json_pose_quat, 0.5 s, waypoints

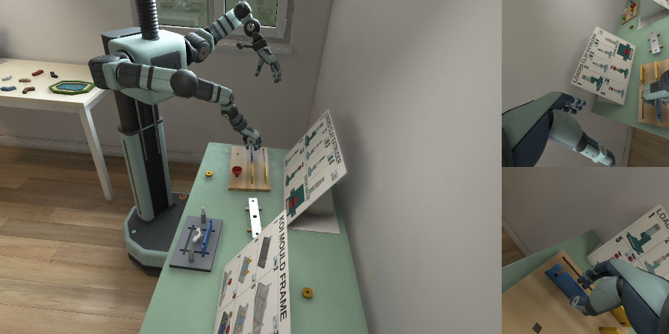R 440 162 61, 0 1 -100, 81 59 1, 22, tips 12 22 104, 20 57 106, 6 57 105, -9 34 56. L 401 299 330, 0 0 -100, -100 0 0, 81, tips 13 10 103, 18 -89 104, 3 -89 105, -11 -90 102. Base. Camera 1057 -772 792, -44 67 -60, 81 58 6
{"right": {"position": [0.440, 0.162, 0.061], "rotation": [0.003, -0.455, -0.890, -0.006], "gripper": 0.022, "thumb": [0.012, 0.022, 0.104], "index": [0.020, 0.057, 0.106], "middle": [0.006, 0.057, 0.105], "ring": [-0.009, 0.034, 0.056]}, "left": {"position": [0.401, 0.299, 0.330], "rotation": [0.000, 0.707, -0.707, -0.001], "gripper": 0.081, "thumb": [0.013, 0.010, 0.103], "index": [0.018, -0.089, 0.104], "middle": [0.003, -0.089, 0.105], "ring": [-0.011, -0.090, 0.102]}, "base": [0.000, 0.000, 0.000]}

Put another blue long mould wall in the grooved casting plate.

{"right": {"position": [0.440, 0.162, 0.055], "gripper": 0.018, "thumb": [0.012, 0.025, 0.104], "index": [0.019, 0.055, 0.106], "middle": [0.005, 0.055, 0.105]}}
